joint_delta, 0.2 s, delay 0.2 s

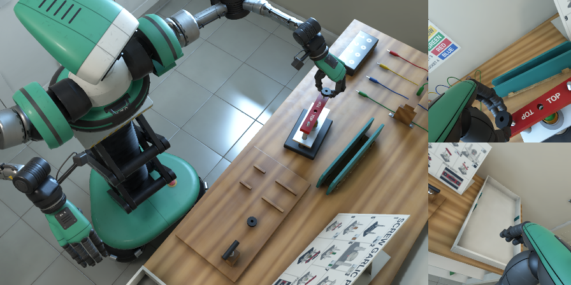R joints 8 116 29 115 104 -72 37, 457 -299 1168, 0 0 -100, 100 0 0, 96, tips 15 -12 123, 21 106 124, 4 106 125, -13 107 122, -28 104 102. L joints 70 90 -43 97 76 -75 27, 497 527 1062, 2 0 -100, -94 -35 -1, 21, tips 14 -27 124, 23 -64 125, 6 -62 125, -10 -43 56, -22 -42 51. Torso joints 222. Base. Camera 935 -289 2223, -39 32 -86, 65 76 -2

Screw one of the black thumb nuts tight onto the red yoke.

L501495503497497496499485t500487497i499506498m500506498r500500500l500500500 B500500500
